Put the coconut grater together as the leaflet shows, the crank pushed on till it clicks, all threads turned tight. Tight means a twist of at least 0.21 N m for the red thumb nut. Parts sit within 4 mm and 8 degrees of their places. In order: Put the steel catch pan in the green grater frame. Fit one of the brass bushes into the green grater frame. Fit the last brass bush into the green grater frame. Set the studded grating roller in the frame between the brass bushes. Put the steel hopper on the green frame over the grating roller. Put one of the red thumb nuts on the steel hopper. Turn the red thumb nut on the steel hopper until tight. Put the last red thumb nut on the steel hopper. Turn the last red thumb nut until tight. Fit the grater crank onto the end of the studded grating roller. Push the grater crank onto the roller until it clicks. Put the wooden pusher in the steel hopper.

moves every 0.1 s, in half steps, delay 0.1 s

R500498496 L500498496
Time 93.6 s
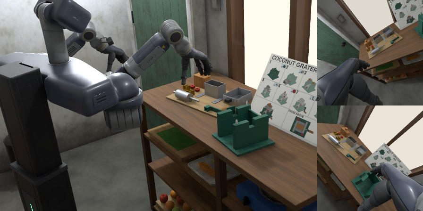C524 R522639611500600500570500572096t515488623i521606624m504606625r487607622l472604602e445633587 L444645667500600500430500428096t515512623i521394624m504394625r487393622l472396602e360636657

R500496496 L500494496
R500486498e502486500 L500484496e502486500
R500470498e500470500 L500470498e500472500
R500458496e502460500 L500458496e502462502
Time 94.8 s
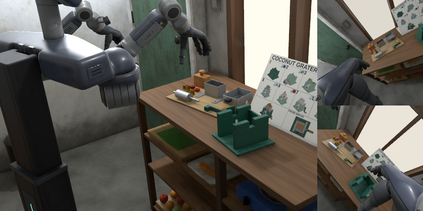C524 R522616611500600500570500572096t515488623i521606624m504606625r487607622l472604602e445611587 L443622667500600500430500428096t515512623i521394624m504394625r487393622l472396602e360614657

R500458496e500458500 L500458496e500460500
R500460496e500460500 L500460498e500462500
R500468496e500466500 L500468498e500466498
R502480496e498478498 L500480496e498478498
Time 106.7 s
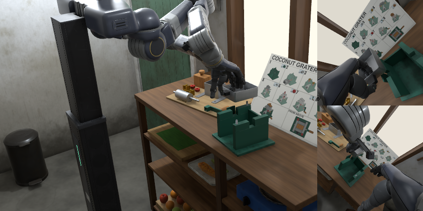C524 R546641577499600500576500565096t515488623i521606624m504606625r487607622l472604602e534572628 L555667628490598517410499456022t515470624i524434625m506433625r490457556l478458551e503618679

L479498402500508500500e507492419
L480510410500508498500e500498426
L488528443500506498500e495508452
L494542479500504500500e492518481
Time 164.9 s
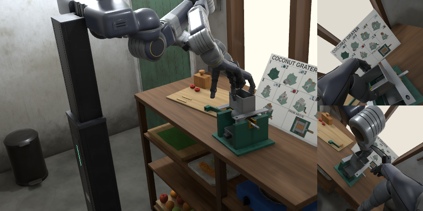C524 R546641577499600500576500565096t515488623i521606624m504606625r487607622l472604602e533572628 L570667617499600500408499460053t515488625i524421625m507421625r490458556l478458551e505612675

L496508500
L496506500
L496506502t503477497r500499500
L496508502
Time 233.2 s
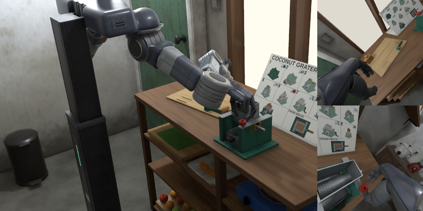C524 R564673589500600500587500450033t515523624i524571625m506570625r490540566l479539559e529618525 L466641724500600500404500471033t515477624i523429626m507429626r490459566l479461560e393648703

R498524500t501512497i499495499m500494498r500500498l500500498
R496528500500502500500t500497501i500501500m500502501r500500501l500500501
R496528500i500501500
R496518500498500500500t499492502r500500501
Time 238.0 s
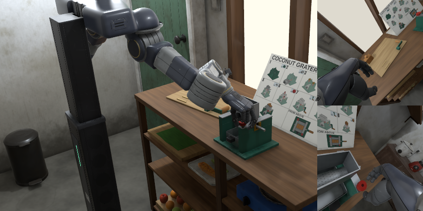C524 R565680584500600500587500450033t514523625i524571625m507571625r490540566l478539560e526616521 L466641723501600500404501471033t515477624i523429626m507429626r490459566l479461560e393648703

R510500567t506502500
R472500537t510508500
R448500482t503503500
R452498435t500501500e451478443
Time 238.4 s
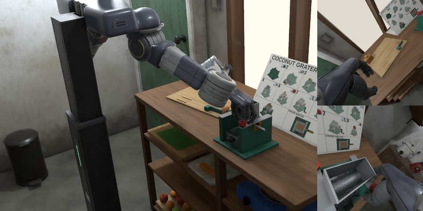C524 R564681595500600500587500451034t516523625i524570625m507572625r490540566l478539560e534620531 L467642725500600499404500471033t515477624i523429626m507429626r490459566l479461560e393648703

R486498433e458468448
R526500461e483478476
R548500517e524502519
R545500561e555518556
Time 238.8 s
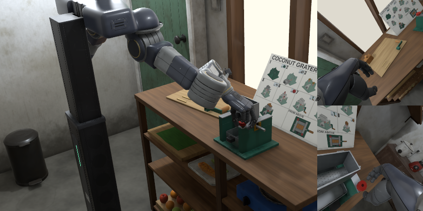C524 R566681585499600500587501450035t510520624i524571625m507571625r490540566l478539560e528616523 L466641723501600500404501471033t515477624i523429626m507429626r490459566l479461560e393648703

R510498567e544524553
R472500539t509509500e519518530
R450500481t503503499e482498482
R452498435t500501500e451480443
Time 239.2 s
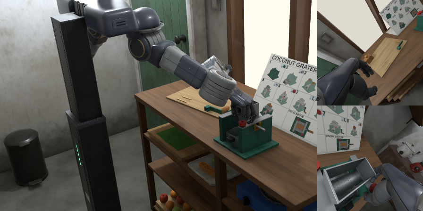C524 R564681595500600500587500451033t516523625i524570625m507572625r490540566l478539560e534619531 L467642725500600499404500471033t515477624i523429626m507429626r490459566l479461560e393648703

R484500433t499499500e454474447
R526500461e481480476
R548500517e527500523
R545500563e555518556
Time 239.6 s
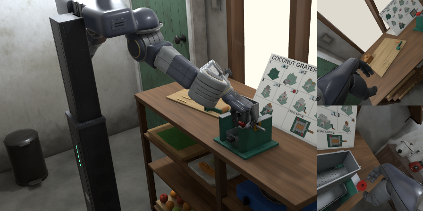C524 R565681584500600500587500450033t514522624i524571625m507571625r490540566l478539560e526615521 L466641723501600500404501471033t515477624i523429626m507429626r490459566l479461560e393648703

R510498567e544524553
R472500537t509509500e517520528
R450500481t502503500e480502480
R451498437e451480443
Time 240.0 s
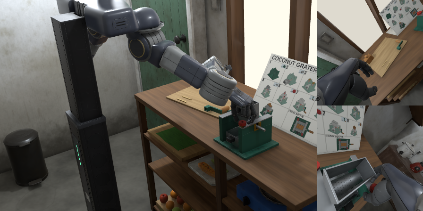C524 R564681595500600500587500451033t516523625i524570625m507572625r490540566l478539560e534619531 L467641725500600499404500471033t515477624i523429626m507429626r490459566l479461560e393648703

R484500433e456472447
R526500459
R550500517
R547500559
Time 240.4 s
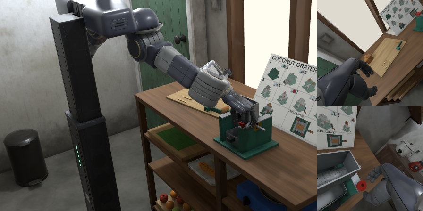C524 R565681584500600500587500450033t515523625i524571625m507571625r490540566l478539560e527614521 L466641723501600500404501471033t515477624i523429626m507429626r490459566l479461560e393648703

R511498543e530512531
R478500500t509509500e498498496
R472500485t504506499
R483498490t501502499
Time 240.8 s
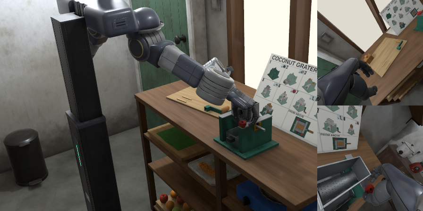C524 R565681590500600500587500450032t516523625i524570625m507571625r490540566l478539560e531616526 L467641725500600500404500471033t515477624i523429626m507429626r490459566l479461560e393648704

Rt499500500
Rt498499500
hold
hold
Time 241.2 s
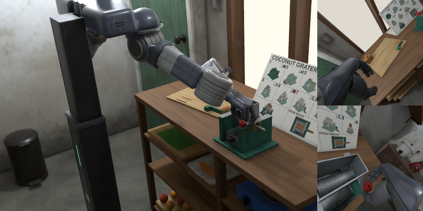C524 R564681589500600500587500450032t515523624i524570625m507571625r490540566l478539560e531616526 L467641724500600500404500471033t515477624i523429626m507429626r490459566l479461560e393648703

hold
R498500498
hold
R500498500
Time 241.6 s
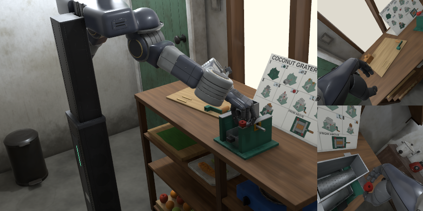C524 R564681589500600500587500450033t515523624i524570625m507571625r490540566l478539560e531616526 L466641724500600500404500471033t515477624i523429626m507429626r490459566l479461560e393648703

hold
hold
R497498525
R490498539
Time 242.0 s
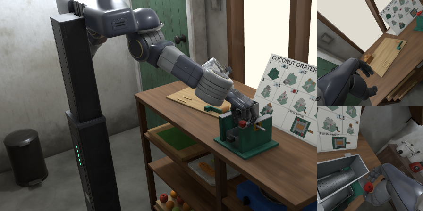C524 R564681591500600500587500450033t515523624i524570625m507571625r490540566l478539560e533617528 L466641724500600500404500471033t515477624i523429626m507429626r490459566l479461560e393648703

R473498497
R464498446e458478450
R489500437m499494499e460466450
R524500459
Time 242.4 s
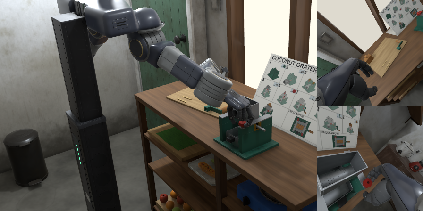C524 R561681587500600500587500450035t515523624i524574626m507572625r490540566l478539560e530617525 L467641724500600500404500471033t515477624i523429626m507429626r490459566l479461560e393648703

R546498513m500499500
R545500559
R510500567m500501500e546522555
R472500539t509508500
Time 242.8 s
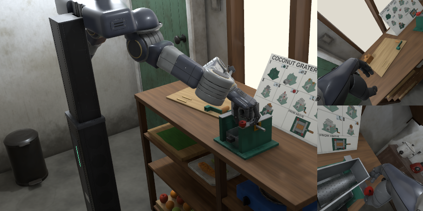C524 R567681593499600500587501450035t513521624i524570625m506570625r490540566l478539560e534617530 L466641724500600500404500471033t515477624i523429626m507429626r490459566l479461560e393648703

R450500483t503503500
R452498435t501501500
R484498431t499500500m499496499e456470449
R524500459m499496499e486474479
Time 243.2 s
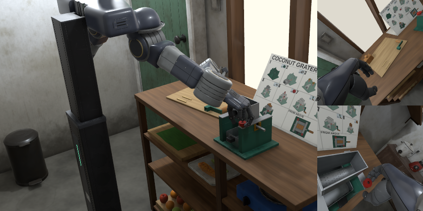C524 R561681587500600500587500450035t516523624i525574626m507572625r490540566l478539560e530617525 L467641724500600500404500471033t515477624i523429626m507429626r490459566l479461560e393648703

R548500515m500499500e527496523
R545500563
R512500567
R472500537500502498500t509508500
